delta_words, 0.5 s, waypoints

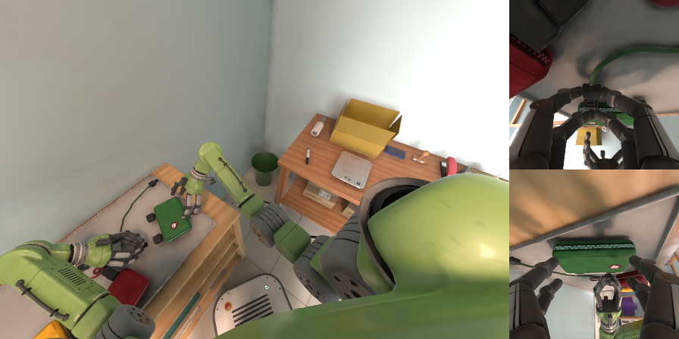R -287 618 312, -53 77 -36, 56 0 -83, 103, tips 18 -60 146, 18 59 146, -18 59 146, -18 -59 146. L -422 657 164, 49 80 34, -56 0 83, 21, tips 19 14 146, 18 -23 147, -18 -5 143, -18 5 143. Base. Head -22 52. Camera 704, 0 79 62, 100 0 0

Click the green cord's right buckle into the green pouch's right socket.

R right 0 open 1i500500500m500500500r500500500 L right 1 down 2 away 1 tipaway 0 close 14t500488495i500521493m500507497r500493497 B500500500 E500500
